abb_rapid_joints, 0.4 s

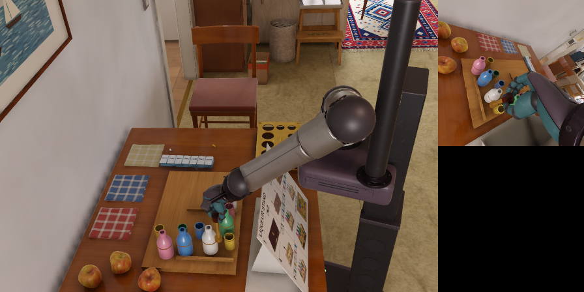R joints -100 62 -51 116 19 21 79, 360 264 213, 0 0 -100, 87 -50 0, 22, tips 15 29 124, 24 66 125, 6 66 125, -10 42 57, -22 41 51. Torso joints 837. Base. Camera -72 1106 1200, 34 -72 -61, -92 -38 -7
MoveAbsJ [-100.5,61.9,-51.3,116.1,19.1,21.3,79.3], vmax, fine, tool0;
g_MoveTo 22.5;
Set_thumb [15.1,28.9,124.0];
Set_index [23.9,66.2,124.9];
Set_middle [5.6,66.4,124.8];
Set_ring [-10.2,42.2,56.8];
Set_little [-21.8,41.5,51.5];
Set_torso [836.7];
Set_base [0.0,0.0,0.0];

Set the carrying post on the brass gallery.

MoveAbsJ [-96.3,51.3,-57.4,129.6,15.6,15.4,72.7], vmax, fine, tool0;
g_MoveTo 7.8;
Set_thumb [17.1,47.6,118.1];
Set_index [22.5,58.2,122.4];
Set_middle [6.3,59.4,122.0];
Set_ring [-10.6,42.4,56.3];
Set_little [-21.5,41.5,51.4];
Set_base [0.1,0.0,0.0];
